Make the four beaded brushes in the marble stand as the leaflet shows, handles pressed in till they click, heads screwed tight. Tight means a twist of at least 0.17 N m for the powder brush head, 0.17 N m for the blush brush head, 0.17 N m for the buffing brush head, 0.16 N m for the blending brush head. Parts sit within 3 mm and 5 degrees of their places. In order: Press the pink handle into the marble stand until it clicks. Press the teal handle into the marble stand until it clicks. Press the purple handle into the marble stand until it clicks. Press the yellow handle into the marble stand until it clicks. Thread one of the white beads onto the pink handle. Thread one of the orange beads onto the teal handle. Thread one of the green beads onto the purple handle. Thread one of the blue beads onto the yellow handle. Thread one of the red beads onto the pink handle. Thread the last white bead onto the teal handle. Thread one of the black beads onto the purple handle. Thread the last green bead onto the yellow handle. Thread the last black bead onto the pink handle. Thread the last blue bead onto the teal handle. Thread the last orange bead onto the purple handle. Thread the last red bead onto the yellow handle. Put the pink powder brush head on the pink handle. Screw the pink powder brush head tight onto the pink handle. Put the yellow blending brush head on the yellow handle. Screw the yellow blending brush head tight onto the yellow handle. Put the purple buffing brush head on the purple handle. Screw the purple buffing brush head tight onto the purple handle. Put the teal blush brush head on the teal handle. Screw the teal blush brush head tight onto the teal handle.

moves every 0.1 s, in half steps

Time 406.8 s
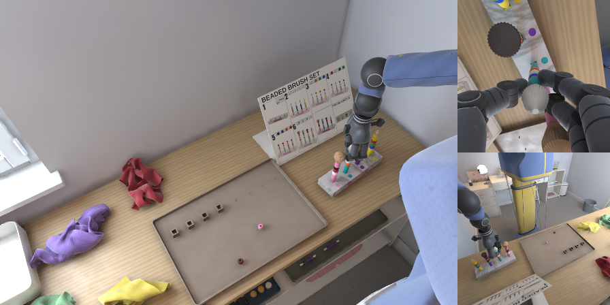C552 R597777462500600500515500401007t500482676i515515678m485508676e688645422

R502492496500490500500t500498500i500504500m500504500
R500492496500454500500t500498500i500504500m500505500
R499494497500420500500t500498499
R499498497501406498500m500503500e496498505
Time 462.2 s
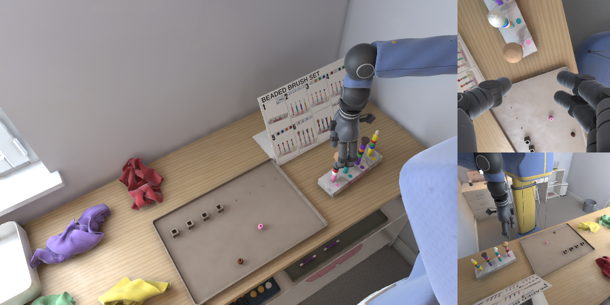C552 R578748440500600500514500401059t500459676i515540678m485540678e682640427

hold
hold
hold
hold
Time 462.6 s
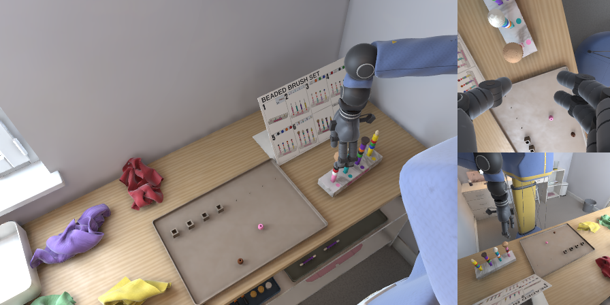C552 R578748440500600500514500401059t500459676i515540678m485540678e682640427

hold
hold
hold
hold
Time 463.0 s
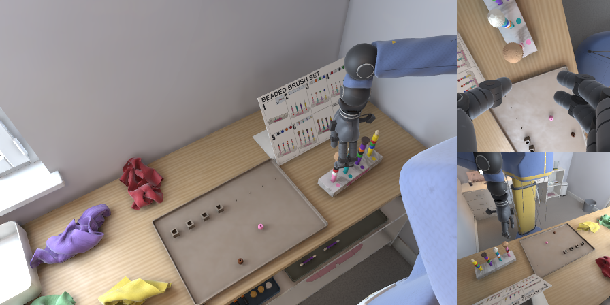C552 R578748440500600500514500401059t500459676i515540678m485540678e682640427

done
